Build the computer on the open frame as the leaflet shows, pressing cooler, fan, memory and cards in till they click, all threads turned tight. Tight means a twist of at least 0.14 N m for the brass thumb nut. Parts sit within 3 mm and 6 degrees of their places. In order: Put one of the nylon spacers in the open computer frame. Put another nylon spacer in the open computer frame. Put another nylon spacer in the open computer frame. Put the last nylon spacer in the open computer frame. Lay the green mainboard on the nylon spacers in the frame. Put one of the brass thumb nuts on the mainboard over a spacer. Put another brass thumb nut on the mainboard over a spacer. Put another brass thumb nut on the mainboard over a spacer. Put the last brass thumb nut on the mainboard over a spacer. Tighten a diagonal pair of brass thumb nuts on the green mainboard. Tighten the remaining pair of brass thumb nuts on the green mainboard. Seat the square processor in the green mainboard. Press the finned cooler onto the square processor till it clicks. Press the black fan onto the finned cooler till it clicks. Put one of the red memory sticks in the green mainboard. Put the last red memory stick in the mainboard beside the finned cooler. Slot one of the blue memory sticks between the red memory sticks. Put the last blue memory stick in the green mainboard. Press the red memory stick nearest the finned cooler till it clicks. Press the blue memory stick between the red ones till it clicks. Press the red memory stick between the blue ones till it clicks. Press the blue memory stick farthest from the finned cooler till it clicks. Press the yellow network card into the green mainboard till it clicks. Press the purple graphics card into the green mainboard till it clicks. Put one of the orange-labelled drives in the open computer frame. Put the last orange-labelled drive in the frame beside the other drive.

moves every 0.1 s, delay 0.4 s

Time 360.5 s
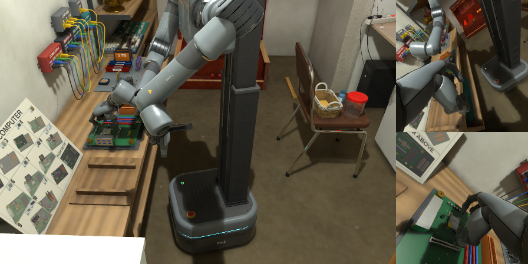C536 R398703539499598518402495520021t517520608i526572609m506544572r487541563e452650612 L466678469499600499523499403016t517476608i526431609m506456575r487460566e522561454

Rt500499501i500501502m500500501
Rt500495507i500508509m500501511
Rt500483514i501520514m500510531
Rt500472513i502527512m500538546
Rt500474507i502521505m500560536
Rm500546517
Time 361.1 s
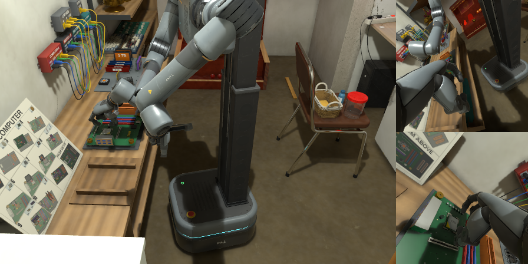C536 R398702539499598518402495520020t517521608i526572610m506544575r487540566e451650612 L466678469499600499523499403016t517476608i526431609m506456575r487460566e522561454

Rt500493498i500505498m500528501
Rm500511499
hold
hold
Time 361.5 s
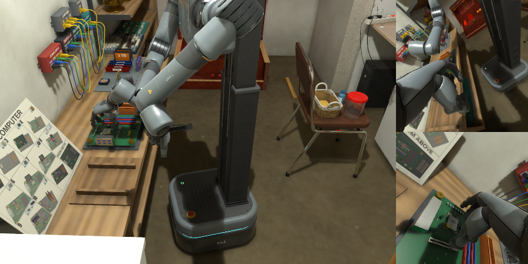C536 R398702539499598518402495520079t516495623i529601625m506578623r487540566e451650612 L466678469499600499523499403016t517476608i526431609m506456575r487460566e522561454

hold
R500499507500499500500t500509502i500500501m500497500
R500499516499498500500t500512502i499494500m500492500
R500499530498496500500i499489500m500488500e500506536
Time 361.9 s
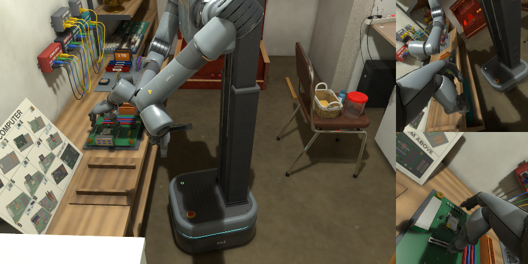C536 R398702539499598518402495520096t516488622i529602625m506607624r487540566e451650612 L466678469499600499523499403016t517476608i526431609m506456575r487460566e522561454

R501498542498494499500t500507500i499490499m500488500
R501498551498493499500t500505500i500496500m500495500
R501498554498493499500i500498500m500495500
R501497555498492499500e511494563
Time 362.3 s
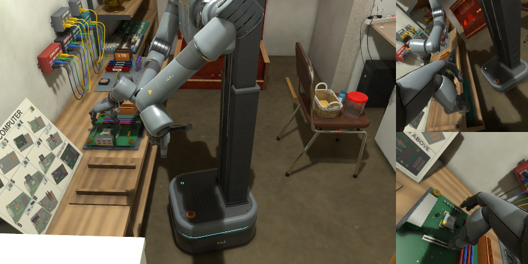C536 R398702544499598517402495518086t516497623i528598625m506601624r487540566e452651615 L466678469499600499523500403016t517476608i526431609m506456575r487460566e522561454

R501497555497492500500e511488562
R501498556497493500500e514482561
R501498556498493499500e516477558
R501498555498492499500e517471555
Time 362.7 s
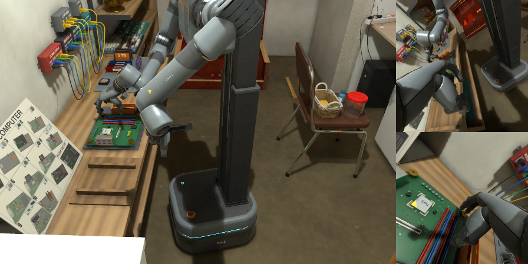C536 R399701565498599514400497507072t517503623i528591625m506592624r487540566e455653639 L466678469499600499523499403016t517476608i526431609m506456575r487460566e522561454

R501497555498492499500e517464553
R501497555497493500500e517458550
R501498556497493500500
R501498557498493499500
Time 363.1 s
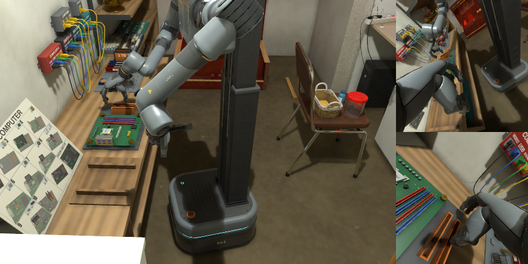C536 R399700589497599510400497496071t517503623i528590625m506590624r487540566e461646666 L466678469499600499523500403016t517476608i526431609m506456575r487460566e522561454

R500497556498493499500
R500497556498492500500
R501497554497492500500
R501497551497493500500e508452513
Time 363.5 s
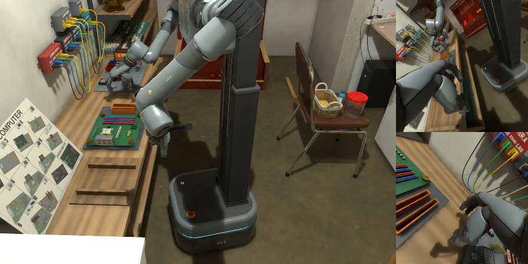C536 R400699613497600505401497484071t517503623i528590625m506590624r487540566e468628688 L466678469499600499523500403016t517476608i526431609m506456575r487460566e522561454

R501498546498494500500
R500499534499495499500
R501499522499497499500
R500499509
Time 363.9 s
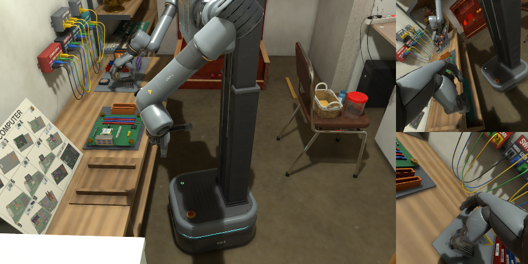C536 R400697636497600501404497473071t517503623i528590625m506590624r487540566e475605699 L466678469499600499523500403016t517476608i526431609m506456575r487460566e522561454

R500500503
hold
hold
hold
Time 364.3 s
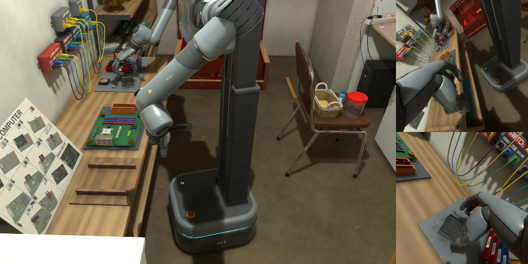C536 R400697649498600499406497467071t517503623i528590625m506590624r487540566e477593702 L466678469499600499523499403016t517476608i526431609m506456575r487460566e522561454

R501504500
R501509499
R500515499
R500519499
R500519499
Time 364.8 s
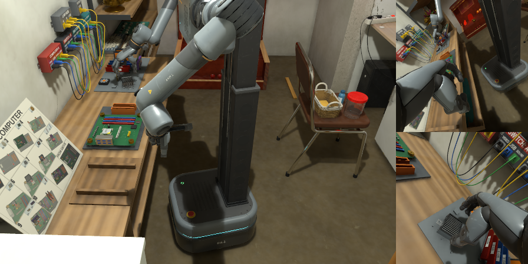C536 R400697649497600499406497467071t517503623i528590625m506590624r487540566e477593702 L466678469499600499523499403016t517476608i526431609m506456575r487460566e522561454

R500517500
R500513500
R501509499
hold
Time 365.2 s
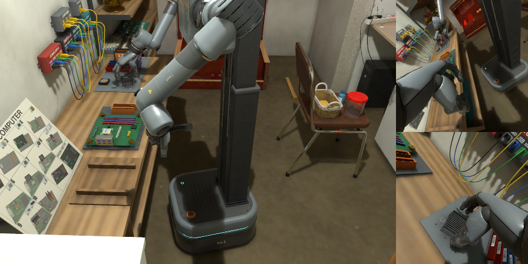C536 R400704649498600499406497467071t517503623i528590625m506590624r487540566e478599701 L466678469499600499523499403016t517476608i526431609m506456575r487460566e522561454

R500501500
hold
Rt500505500i500495500m500495500
hold
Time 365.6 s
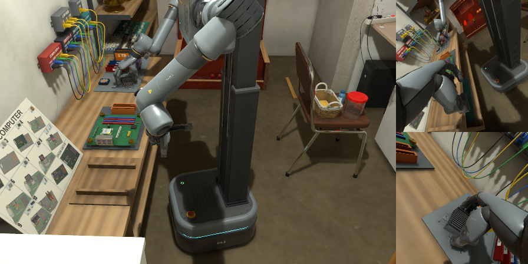C536 R400709649497600499406497467071t517503623i528590625m506590624r487540566e479605700 L466678469499600499523499403016t517476608i526431609m506456575r487460566e522561454

Rt500505500i500495500m500495500
Rt500505500i500495500m500495500
Rt500505500i500495500m500495500
Rt500505500i500495500m500495500
Rt500504500i500495500m500495500
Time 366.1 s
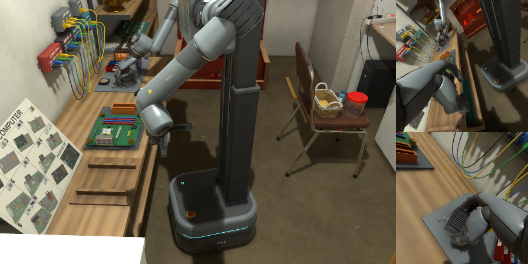C536 R400709649497600499406497467062t517507623i527586625m506586624r487540566e480606700 L466678469499600499523499403016t517476608i526431609m506456575r487460566e522561454

Rt501507500m500497500
Rt502526496i499489499m500489498r500500498
Rt504542488i499481496m500482494r500500497
Rt504546485i498477495m500478493
Rt505546484i498474494m500476492r500500497
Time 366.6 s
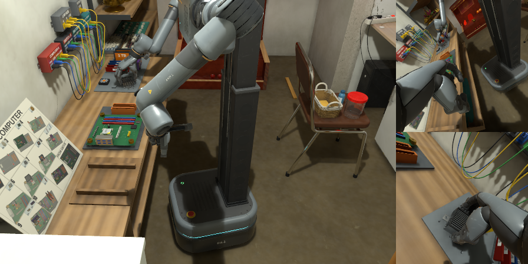C536 R400709649497600499406497467053t517511624i527580625m506580625r487540566e480606700 L466678469499600499523499403016t517476608i526431609m506456575r487460566e522561454

Rt505546484r500500497
hold
Rr500500497
R500497500
R500491500
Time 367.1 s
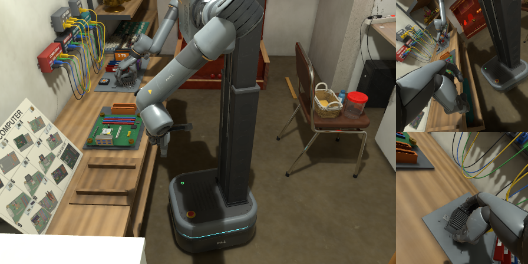C536 R400709649497600499406497467049t516514623i527580625m506580624r487540563e480606700 L466678469499600499523499403016t517476608i526431609m506456575r487460566e522561454

R500485499r500501498
R500480498
R500479493
R500481485500501500500r500501499
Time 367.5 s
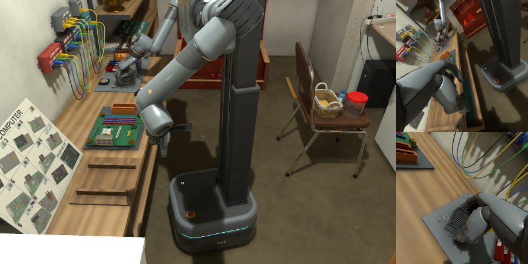C536 R400708649498600499406497467049t515514624i527580625m506580624r487540559e479605700 L466678469499600499523499403016t517476608i526431609m506456575r487460566e522561454

R499487473500502500500
R499493460500504500500
R499497450500505500500e487530492
R499499446500505500500e486539487
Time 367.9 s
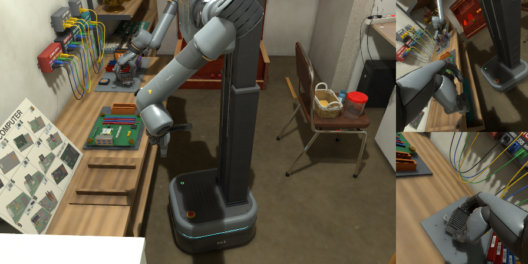C536 R400701648497600499406497467049t515514624i527580625m506580624r487541558e478598701 L466678469499600499523499403016t517476608i526431609m506456575r487460566e522561454

R499499445500504500500t507546483r500501499e486545482
R499499445500504500500e487547477
R500499445500505500500e486548472
R500500445500505500500e485546467
